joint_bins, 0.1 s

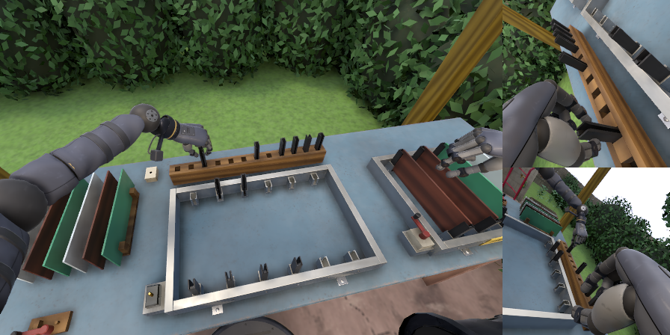R joints -3 62 33 76 124 -104 -76, 386 -501 274, 18 47 -87, 32 80 50, 10, tips 15 29 125, 15 64 126, 6 44 74, -10 40 66, -21 39 60. L joints 69 26 -77 61 102 -52 -70, 663 87 124, 26 -3 -97, -5 100 -5, 10, tips 15 -29 124, 15 -65 125, 6 -43 74, -10 -40 66, -21 -39 59. Torso joints 753. Base. Camera 127 -11 660, 64 -9 -76, -13 -99 0

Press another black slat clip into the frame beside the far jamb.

128 128 128 128 128 128 128 27 128 128 128 128 128 128 128 128 128 128 128 128 128 128 128 128 128 128 128 128 128 128 25 128 126 129 128 128 128 128 128 128 128 128 128 128 128 128 128 128 128 128
